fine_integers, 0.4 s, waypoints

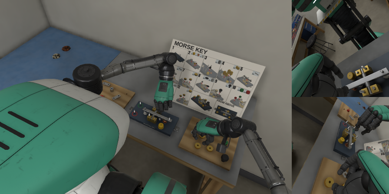R 431 -240 77, 0 0 -100, 23 97 0, 10, tips 16 29 124, 15 65 125, 6 43 74, -10 40 66, -21 39 59. L 489 -38 109, 2 -15 -99, 99 14 -1, 10, tips 15 -29 125, 15 -64 125, 6 -44 74, -10 -40 66, -21 -39 60. Base. Camera -45 -220 849, 58 28 -77, 44 -90 1
43081,-23987,7702,3672,31186,-22,1047,1561,2882,12384,1549,6535,12534,614,4322,7413,-1010,4028,6586,-2149,3928,5923,48892,-3834,10857,19800,22872,-1602,958,1479,-2939,12452,1514,-6435,12546,630,-4357,7426,-995,-3999,6591,-2135,-3934,5996,0,0,0

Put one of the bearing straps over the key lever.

43070,-23975,7705,3670,31186,-30,1060,1543,2863,12385,1537,6500,12491,604,4334,7435,-1016,4034,6508,-2119,3908,5873,49033,-1613,12271,16741,25218,-1260,882,1496,-2947,12454,1501,-6401,12537,624,-4366,7445,-997,-4005,6569,-2108,-3895,5954,6,17,2
